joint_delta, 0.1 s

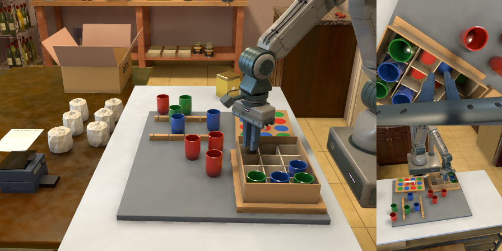R joints -12 20 13 110 -7 51 -9, 481 182 132, 0 -1 -100, 62 -78 1, 17. Torso joints 572. Base. Camera 613 1116 632, 3 -90 -43, -100 -4 0

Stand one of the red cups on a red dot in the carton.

R513557495417476523449500 B500500500
